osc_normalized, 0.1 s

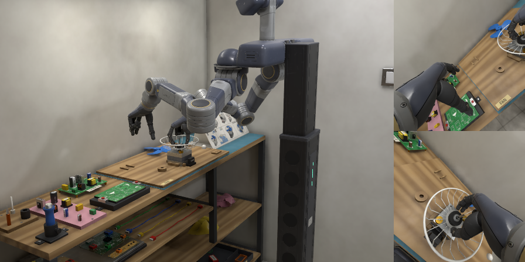R 435 48 933, 0 0 -100, 97 23 0, 50, tips 14 14 124, 24 79 125, 6 79 126, -10 40 64, -22 40 57. L 409 335 1040, 0 -1 -100, -98 22 0, 96, tips 15 12 123, 24 -106 124, 6 -106 125, -10 -40 66, -21 -39 59. Base. Camera -680 1646 1476, 52 -82 -24, -84 -53 -2

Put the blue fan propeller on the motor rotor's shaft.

[0.001, -0.004, 0.093, 0.000, 0.000, 0.000, -0.04, 0.000, 0.000, 0.000, 0.000, 0.000, 0.000, 0.000, 0.000, 0.000, 0.000, -0.002, 0.008, 0.000, 0.000, 0.000, 0.000, 0.000, 0.000, 0.000, 0.000, 0.000, -1.00, 0.000, 0.000, 0.000, 0.000, 0.000, 0.000, 0.000, 0.000, 0.000, 0.000, 0.000, 0.000, 0.000, 0.000, 0.000, 0.000, 0.000, 0.000]
